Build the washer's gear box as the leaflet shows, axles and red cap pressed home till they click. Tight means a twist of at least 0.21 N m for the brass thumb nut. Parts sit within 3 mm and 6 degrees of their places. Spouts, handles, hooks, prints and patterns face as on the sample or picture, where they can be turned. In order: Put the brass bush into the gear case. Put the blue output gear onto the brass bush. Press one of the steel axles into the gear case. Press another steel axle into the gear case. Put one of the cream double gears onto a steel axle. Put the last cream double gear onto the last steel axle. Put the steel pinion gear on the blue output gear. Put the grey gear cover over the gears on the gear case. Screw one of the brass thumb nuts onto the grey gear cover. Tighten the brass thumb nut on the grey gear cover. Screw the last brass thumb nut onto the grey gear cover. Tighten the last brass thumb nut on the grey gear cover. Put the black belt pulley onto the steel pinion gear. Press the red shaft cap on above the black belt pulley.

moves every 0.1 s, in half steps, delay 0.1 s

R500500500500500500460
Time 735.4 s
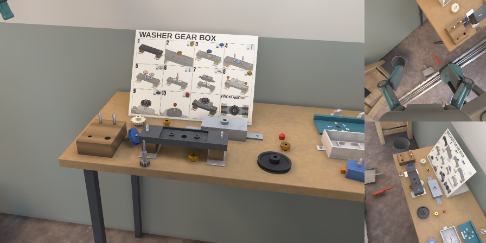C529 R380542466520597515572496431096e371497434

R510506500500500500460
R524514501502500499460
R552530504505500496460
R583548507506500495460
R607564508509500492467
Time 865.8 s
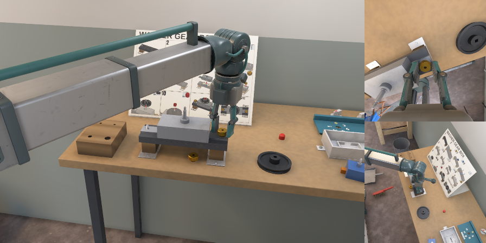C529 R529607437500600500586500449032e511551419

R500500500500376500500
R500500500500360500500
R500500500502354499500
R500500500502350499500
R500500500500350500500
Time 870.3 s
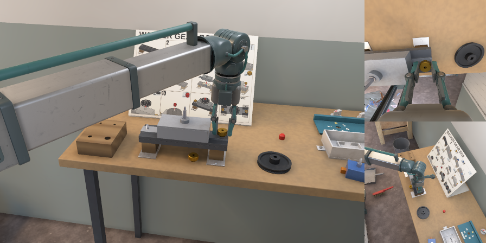C529 R529607437500600501598500482027e511551419

hold
R500500500500510500500
hold
hold
hold
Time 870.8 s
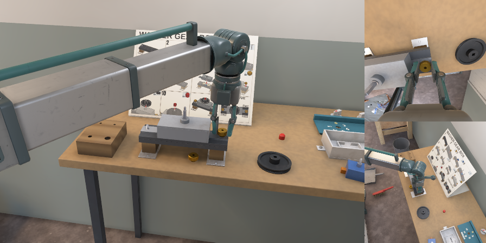C529 R529607437500600501596500473027e511551419

R500500500500502500510
R500500500500502500506
hold
hold
hold
hold
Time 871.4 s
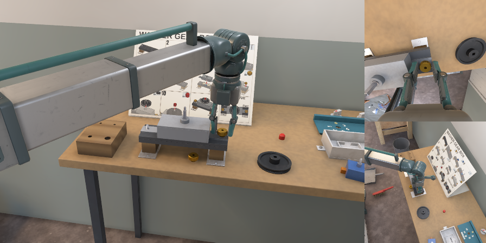C529 R529607437500600501596500472033e511551419

R500482500
R500460500
R496428498503500500500
R492406493507498499509
R482400484520496496500
R472406471532494495500
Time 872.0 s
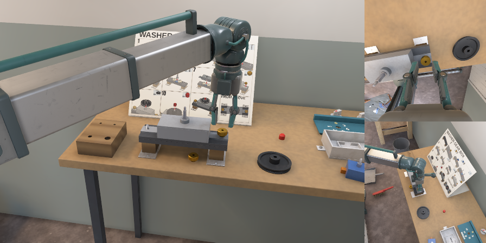C529 R528598437500600502596500472033e510543418

R463428463541492493500
R457448460546490494500
R456470458548490492500
R456484458549492491500
R455494457548492489500
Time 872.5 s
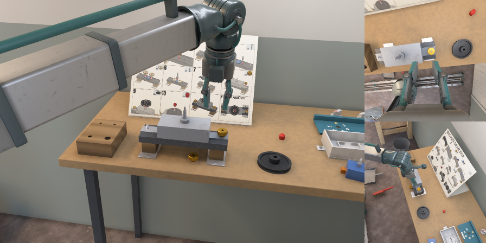C529 R521584430504596528597503478038e501534398

R455504457548492489500
R456516458548492489500
R457532460548492489500
R461552465542492489500
R467570472535494489500
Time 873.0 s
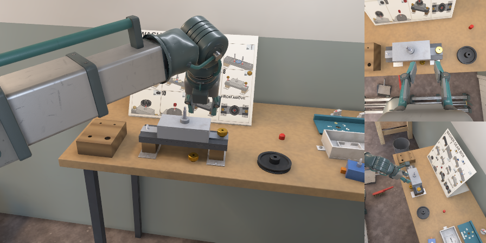C529 R513585422507581558599502484042e489543374

R478584482525496493500
R488592492515498496500
R496596498
R498596501
R500580503
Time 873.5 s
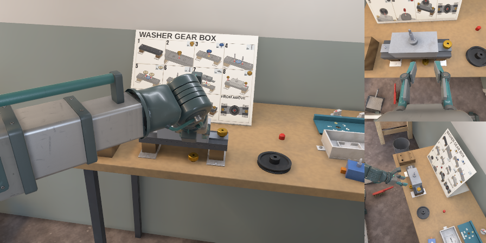C529 R508601418509570571599500487042e483562364

R500560503
R498536501
hold
R500506500
hold
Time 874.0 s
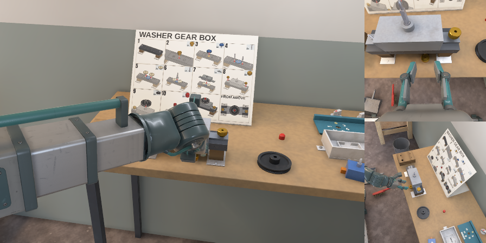C529 R508613419509569571599500487042e482571364

hold
R501508507
R503516516
R503526526500502500500
R505532535
R503534536
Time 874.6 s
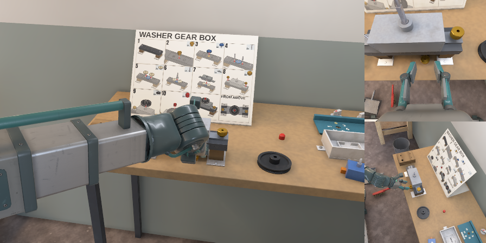C529 R509616422510570571599500487042e483573366

R505532535
R504526527
R504520520
R500514513
hold
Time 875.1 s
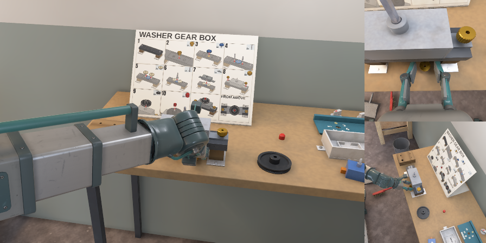C529 R509621427510570571599500487042e484578371

R500502503
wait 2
R500500500500500500460
R500500500500500500460
R500500500500500500460
R500500500500500500463
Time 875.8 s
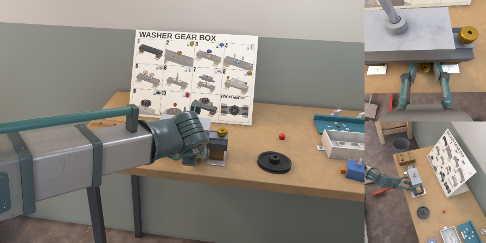C529 R509622428510570571599500487037e484579372

hold
hold
hold
hold
hold
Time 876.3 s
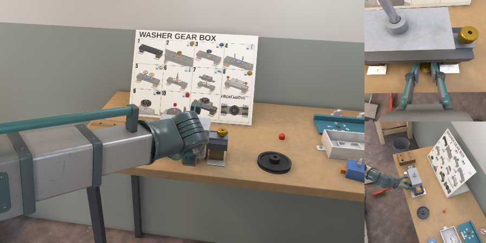C529 R509622428510569571599500487026e484579372

hold
R499496486
R497486471
R495462463
R494436464
R495410475
R497394487
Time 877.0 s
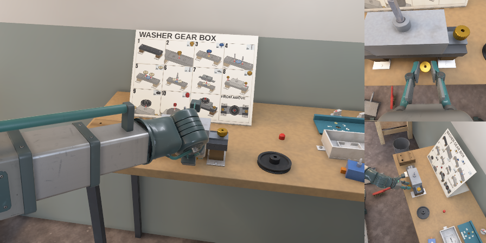C529 R509617423510570571599500487026e483575368

R492388499
R480390511501502502500
R453406531
R427428549
R404456565500504500500
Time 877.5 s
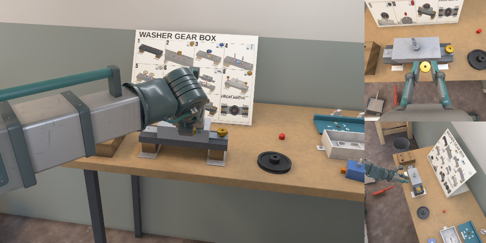C529 R506596423510570571599500486026e480557368

R390478574
R384496576500504500500
R389508572502504499500
R408530559
R434550543
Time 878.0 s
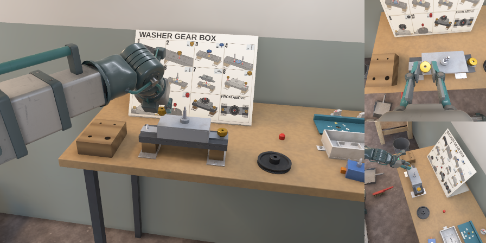C529 R485591437512570571599500483026e461553379

R462556523501500502500
R483548511
R493530503
hold
hold
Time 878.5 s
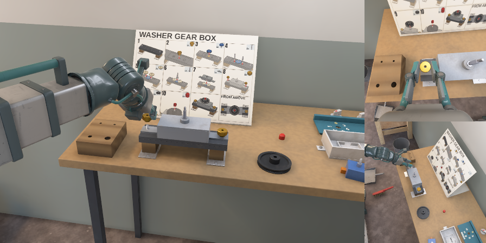C529 R477600443512569571598500483026e454561383

hold
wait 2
R500502500
R501506502
R501510502
R501512502
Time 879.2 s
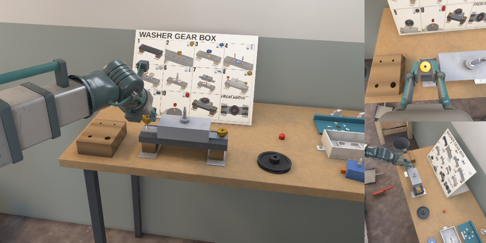C529 R476601443512569571598500483026e454562383

R500514500
R500514500
R500500500
hold
hold
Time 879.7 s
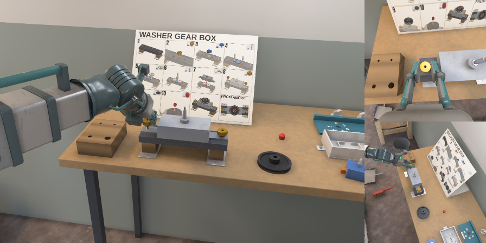C529 R477603443512569571598500483026e454564383

hold
hold
hold
R499498498
R499496498
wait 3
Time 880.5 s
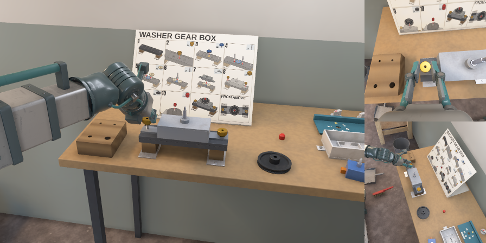C529 R476602443512569571598500483026e454563383

hold
R502500499
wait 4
R500504500
R500506500
R500510500
R500510500
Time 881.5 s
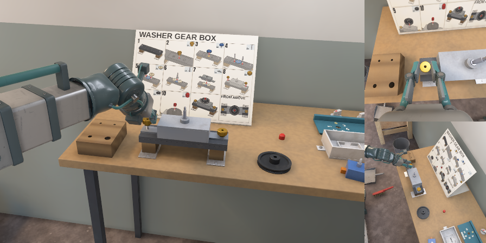C529 R477603443512569571598500483026e454563383

R500512500
R500512500
hold
R500504500499500498500
hold
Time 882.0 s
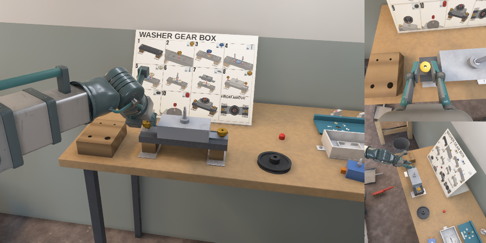C529 R477605443513569571598500483026e454565383

hold
hold
R500502500500500500510
R500502500500500500506
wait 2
R500500500499500498500
R501498504493500501500
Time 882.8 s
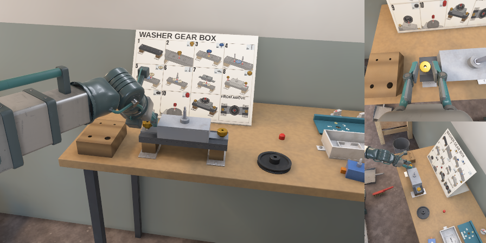C529 R477605443512569571598500483032e454565383

R502496509484500503500
R502496509478500505500
R502498509471500505500
R501500507467500506500
R501500507462500507500
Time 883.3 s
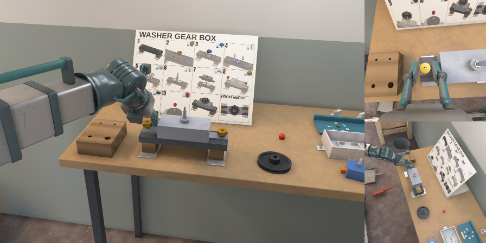C529 R477605444511576563599500483032e455561388

R501502504459500507500
R501500504457500507500
R501502502455500508500
R500502503455500508500
R500500500455500508500
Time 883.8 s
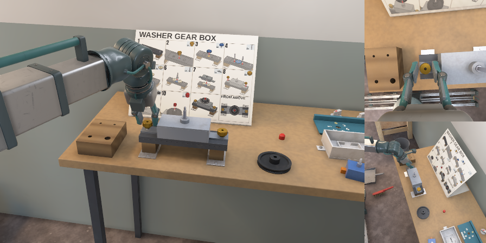C529 R477605445507591540599500483032e459554402

R500500500457500507500
R499502498459500507500
R500502497464500506500
R500502497468500505500
R500502497474492503500
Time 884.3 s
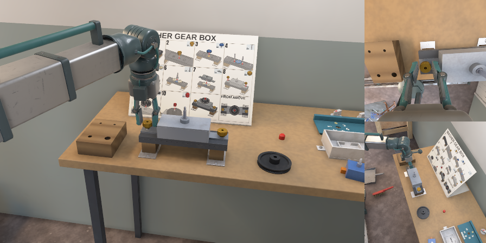C529 R477606445502599512599500483032e462551417

R499502498483456501500
R499502498490412500500
R500500500494378499500
R500500500497362500500
R500500500500356500500
